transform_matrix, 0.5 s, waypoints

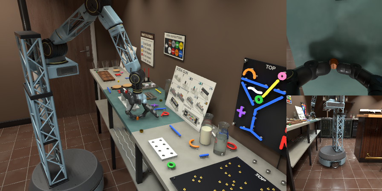R 377 -567 914, 0 1 -100, 93 -36 0, 10, tips 0 -19 158, 30 124 157, 0 14 160, -30 124 158. Base. Camera -292 -1566 1554, 54 76 -37, 81 -58 0
matrix: 0.365 0.931 0.001 0.377 0.931 -0.365 0.009 -0.567 0.009 -0.002 -1.000 0.914; gripper: 0.010; thumb: 0.000 -0.019 0.158; index: 0.030 0.124 0.157; middle: 0.000 0.014 0.160; ring: -0.030 0.124 0.158
base: 0.000 0.000 0.000

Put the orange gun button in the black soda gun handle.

matrix: 0.357 0.934 0.002 0.377 0.934 -0.357 0.023 -0.567 0.022 -0.006 -1.000 0.913; gripper: 0.000; thumb: 0.000 -0.016 0.156; index: 0.030 0.114 0.166; middle: 0.000 0.010 0.158; ring: -0.030 0.108 0.169
